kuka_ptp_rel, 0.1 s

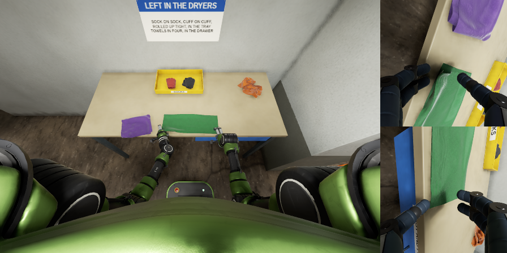R joints 0 -10 89 2 -68 -12, 507 -193 867, 77 15 -62, 61 12 78, 42, tips 0 -30 145, 12 29 146, -12 29 147. L joints -19 -11 77 -104 -40 -64, 516 206 867, 60 23 -76, 72 26 65, 42, tips 0 30 145, 12 -29 146, -12 -29 147. Torso joints 798. Base. Head 0 63. Camera 96 0 1784, 45 0 -89, 0 -100 0

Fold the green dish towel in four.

R: PTP_REL {A1 0.19, A2 -0.28, A3 0.77, A4 0.03, A5 -0.49, A6 -0.18}
R: GRIP(42.9)
L: PTP_REL {A1 -0.06, A2 -0.25, A3 1.08, A4 2.07, A5 -0.19, A6 -2.20}
L: GRIP(42.1)
